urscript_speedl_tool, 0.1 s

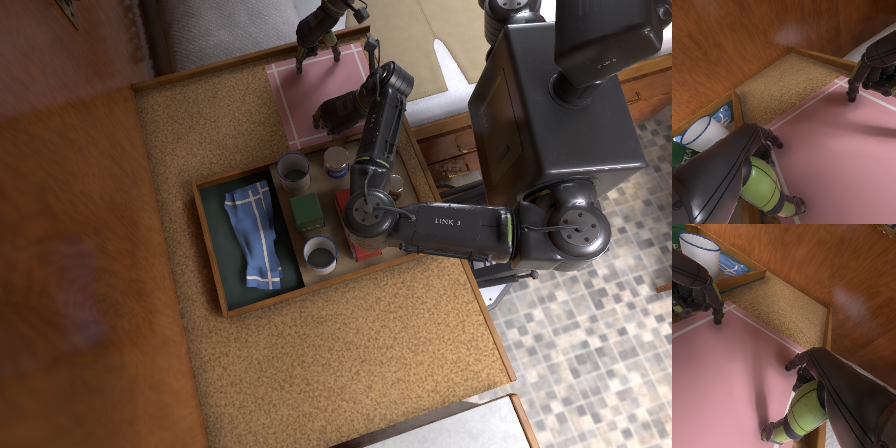R -44 955 740, 7 98 -17, -93 0 -36, 58, tips 15 -3 124, 15 96 125, 6 43 74, -10 41 66, -21 39 60. L 2 955 575, -3 98 18, 98 -1 21, 52, tips 15 -1 125, 15 -93 125, 6 -44 73, -10 -41 65, -22 -39 59. Base. Camera 969, 0 95 32, 100 0 0

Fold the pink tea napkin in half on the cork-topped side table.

speedl(in_tool([0.000, 0.000, 0.000, 0.00, 0.00, 0.00]), a=5) # right
rq_move(128) # right
set_thumb([-0.002, 0.058, -0.001]) # right
set_index([-0.001, -0.062, 0.000]) # right
set_middle([0.000, 0.000, 0.000]) # right
set_ring([0.000, 0.000, 0.000]) # right
set_little([0.000, 0.000, 0.000]) # right
speedl(in_tool([0.000, 0.000, 0.000, 0.00, 0.00, 0.00]), a=5) # left
rq_move(130) # left
set_thumb([0.004, -0.037, -0.001]) # left
set_index([0.002, 0.035, 0.004]) # left
set_middle([0.000, 0.000, 0.000]) # left
set_ring([0.000, 0.000, 0.000]) # left
set_little([0.000, 0.000, 0.000]) # left
set_base([0.000, 0.000, 0.00])
